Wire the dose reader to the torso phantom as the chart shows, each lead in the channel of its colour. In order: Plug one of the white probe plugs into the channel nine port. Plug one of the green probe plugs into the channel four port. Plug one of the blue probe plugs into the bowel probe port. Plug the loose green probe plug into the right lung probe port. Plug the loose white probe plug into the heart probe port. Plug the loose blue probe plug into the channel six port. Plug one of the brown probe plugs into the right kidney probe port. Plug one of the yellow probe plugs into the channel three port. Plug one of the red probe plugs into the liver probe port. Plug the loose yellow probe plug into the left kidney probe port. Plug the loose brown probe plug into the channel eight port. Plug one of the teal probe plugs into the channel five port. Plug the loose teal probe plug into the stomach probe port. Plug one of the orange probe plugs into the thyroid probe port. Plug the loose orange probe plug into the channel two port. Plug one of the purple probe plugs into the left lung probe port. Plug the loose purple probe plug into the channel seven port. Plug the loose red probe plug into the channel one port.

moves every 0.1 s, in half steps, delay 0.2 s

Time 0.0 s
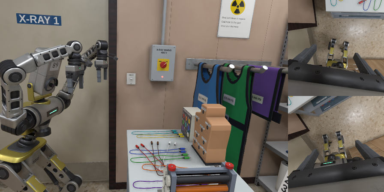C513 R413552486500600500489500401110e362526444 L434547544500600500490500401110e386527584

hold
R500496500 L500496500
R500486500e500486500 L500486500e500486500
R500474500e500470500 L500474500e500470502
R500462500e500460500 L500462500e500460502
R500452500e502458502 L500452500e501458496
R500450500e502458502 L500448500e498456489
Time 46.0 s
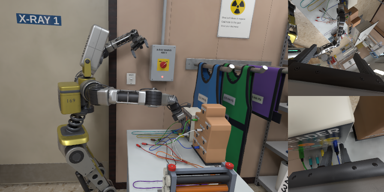C513 R574620535551586506512500401023e512555471 L495500592528562427573436474110e417502627

R476462496503504507500
R457448492511508518500e489470472
R437448487520514534500
R426460483524520545500
R424476482524524549500
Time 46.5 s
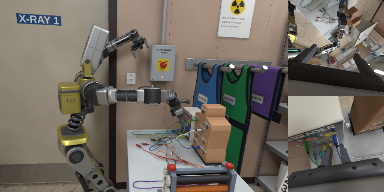C513 R565610533539591511504510401023e510550465 L495500592528562427573436474110e417503627

R426492483521524551500
R428504483517524552500
R430514481515524553500
R434522482512524555500
R436532484508522554500
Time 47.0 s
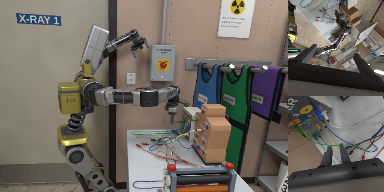C513 R545608528498597524474523406023e506552455 L495500592528562427573436474110e417503627

R437542487504522556500
R441556487502522555500
R445572488501520553500
R457578492499514538500e506530511
R472570499499506518500 Le498498500
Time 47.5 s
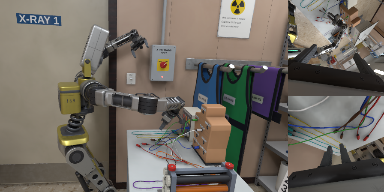C513 R529622525456583533447505416023e506561454 L495500592528562427573436474110e417503627

R486546501
R494522499500500500500
hold
R502500500
hold
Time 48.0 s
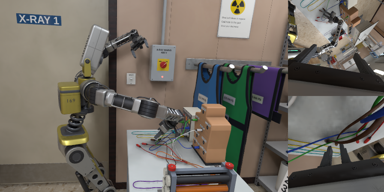C513 R525632524450580534444500417023e507564455 L495500592528562427573436474110e417502626

R491500506490508490500
R473504515475524471500
R470508519475528469500
R483518513487518481500
R495526503
R498524500
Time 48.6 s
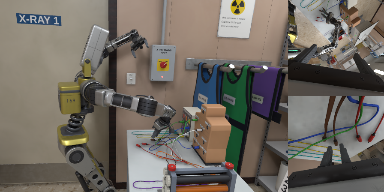C513 R520634527469591528432500426023e505560452 L494500592528562427572436474110e417502626

R500518500500500500500
R500510500
R500504500500500500478
hold
hold
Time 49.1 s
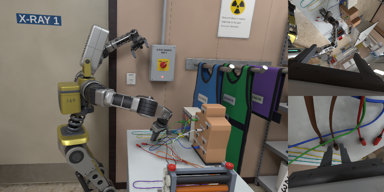C513 R520639527471592527431500427018e505561453 L495500592528562427573436474110e417502626

hold
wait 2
R508474503492510497500
R515448507485524493500
R525434507478536488500
R534432504472548485500
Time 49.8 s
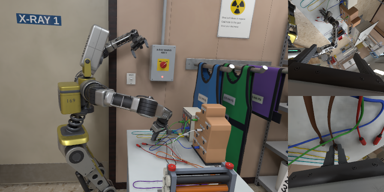C513 R521635528474593526427498431011e505559453 L495500592528562427573436474110e417502626

R544440504473554483500
R551454501475554481500
R553466497479554480500
R556474496482556476500
R558482492485556473500
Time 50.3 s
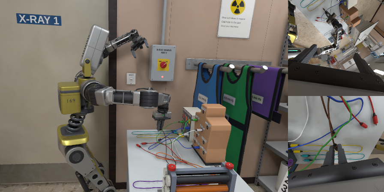C513 R532619529497600509404500472011e508550458 L495500592528562427573436474110e417502626

R557488490485556471500
R557492490489554470500e509484530
R555496488492554468500e508484532
R556500484496554467500
R556504482498552465500
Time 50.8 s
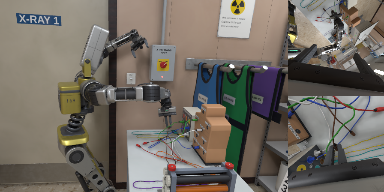C513 R546616527521597493404522517011e510546465 L495500592528562427573436474110e417502626

R557510478499550463500
R555512475501548460500
R552516469506548458500
R550522462508546457500
R545530451508544455500
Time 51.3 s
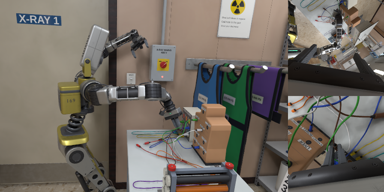C513 R563618521547584473440553560011e512548473 L495500592528562427573436474110e417502626

R539536442510540455500
R527538440509532463500
R518536436507524475500
R511524439502518488500 L501498494
R506516442 L502498490
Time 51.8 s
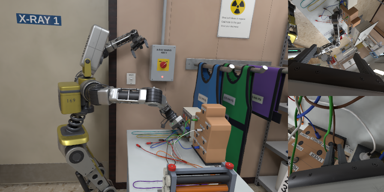C513 R573626512565566462484560578011e513556473 L494500593528562427573436474110e417502627

L502500488
hold
hold
hold
R487504471 L501498494
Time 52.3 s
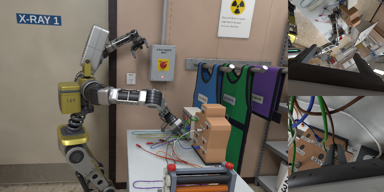C513 R573627510567564462488560579011e513556472 L495500592528562427573436474110e417502626

R465496492500510502500e500488502
R448490505507500505500
R434486515515490509500
R425482519520480512500
R420478524526470513500 L498500502
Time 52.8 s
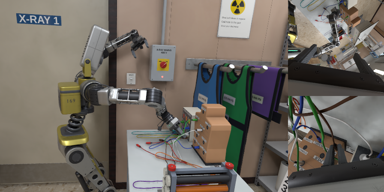C513 R565625513566566465486557581011e512554469 L495500592528562427573436474110e418503626

R420472526530462514500
R421466522530462512500
R422460516528464511500
R425454509525466511500 L502500498
R436444505519476508500
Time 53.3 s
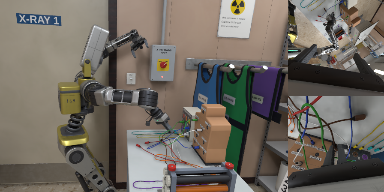C513 R544618519564577502457533584011e501552447 L495500592528562427573436474110e417503626

R450434505511486504500 L500500498
R469434503e480488478
R486442499502498500500e487482492
R494466499e494490499
R498490500
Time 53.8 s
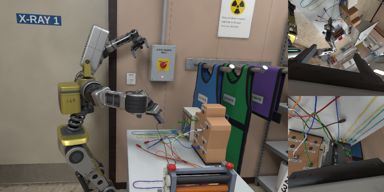C513 R530601520558578522442521579011e492551436 L495500592528562427573436474110e417502627

hold
hold
R513486519496504499500
R528476538494508499500
R554484550488512498500
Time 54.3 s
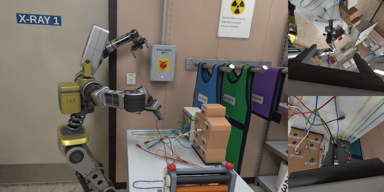C513 R530598520558578522443521579011e494549438 L495500592528562427573436474110e417502626

R577502546485518495500e558462596
R591522523483522493500e545478585
R599536494481526492500e534496569
R595546468479528492500
R586552453477528490500
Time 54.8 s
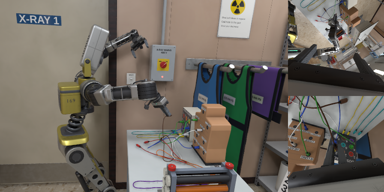C513 R546597530563578505454532583011e505542456 L495500592528562427573436474110e417502626

R574562440477526490500
R561568434477526490500
R546574427479524490500
R533576429483520491500e509534518
R523568443489514494500
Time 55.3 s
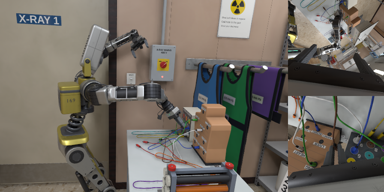C513 R569614516566569470482553583011e512550470 L495500592528562427573436474110e417502627

R513554462492508497500
R506532481
hold
hold
hold
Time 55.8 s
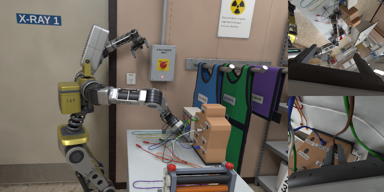C513 R574628505565564458492560579011e513555472 L495500592528562427573436474110e417502627

hold
R504500499500502502500
R510498500500504502500
R514498501
R516500501
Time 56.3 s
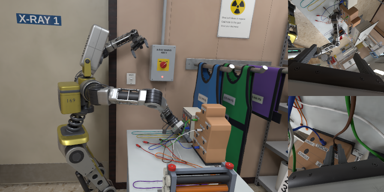C513 R575628504564564457492560579011e513555473 L495500592528562427573436474110e417502627

R520500502
R528500503
R530500503
hold
R508500499
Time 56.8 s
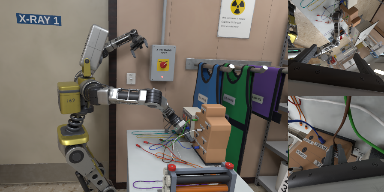C513 R578628505562565456492561579011e513556475 L494500592528562427572436474110e417502627

R496500497
R494500497
hold
hold
hold
